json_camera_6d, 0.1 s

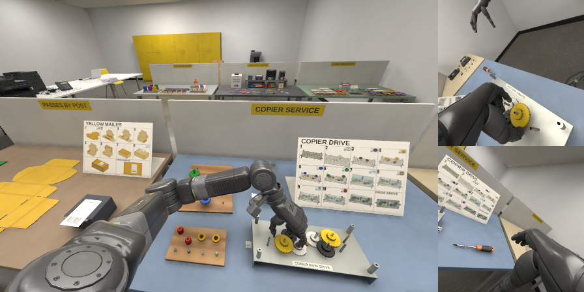R 577 334 168, 26 59 77, 51 -76 40, 96, tips 15 -12 123, 21 106 124, 4 106 125, -13 107 122, -28 104 102. L 206 281 498, 3 85 53, -84 -27 47, 38, tips 15 -10 124, 15 -83 125, 6 -44 74, -10 -40 66, -22 -39 59. Base. Head 38 30. Camera 607, -2 -85 -52
{"right": {"position": [0.577, 0.334, 0.168], "rotation": [-0.817, -0.286, 0.500, 0.512, -0.758, 0.404], "gripper": 0.096, "thumb": [0.015, -0.012, 0.123], "index": [0.021, 0.106, 0.124], "middle": [0.004, 0.106, 0.125], "ring": [-0.013, 0.107, 0.122], "little": [-0.028, 0.104, 0.102]}, "left": {"position": [0.206, 0.281, 0.498], "rotation": [-0.544, 0.455, -0.705, -0.838, -0.268, 0.475], "gripper": 0.038, "thumb": [0.015, -0.010, 0.124], "index": [0.015, -0.083, 0.125], "middle": [0.006, -0.044, 0.074], "ring": [-0.010, -0.040, 0.066], "little": [-0.022, -0.039, 0.059]}, "base": [0.000, 0.000, 0.000], "head": [0.663, 0.522]}

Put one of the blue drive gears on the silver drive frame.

{"right": {"position": [0.577, 0.334, 0.168], "rotation": [-0.818, -0.285, 0.500, 0.511, -0.758, 0.404], "gripper": 0.096, "thumb": [0.015, -0.012, 0.123], "index": [0.021, 0.106, 0.124], "middle": [0.004, 0.106, 0.125], "ring": [-0.013, 0.107, 0.122], "little": [-0.028, 0.104, 0.102]}, "left": {"position": [0.200, 0.255, 0.497], "rotation": [-0.515, 0.464, -0.721, -0.857, -0.253, 0.449], "gripper": 0.038, "thumb": [0.015, -0.010, 0.124], "index": [0.015, -0.083, 0.125], "middle": [0.006, -0.044, 0.073], "ring": [-0.010, -0.040, 0.066], "little": [-0.022, -0.039, 0.059]}, "base": [0.000, 0.000, 0.000], "head": [0.662, 0.523]}
